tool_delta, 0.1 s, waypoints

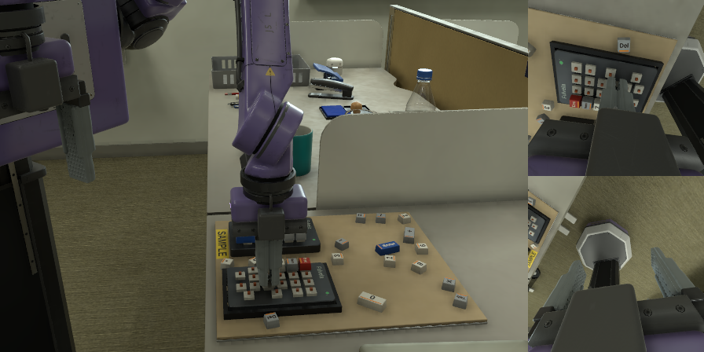R -206 195 421, 0 100 0, -57 0 -82, 94. L 4 413 606, 0 100 0, -100 0 -9, 4. Base. Camera 466, 0 40 91, 100 1 0

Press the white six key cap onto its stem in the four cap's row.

R501500501500500500500 L500500511499500500503 B501500500
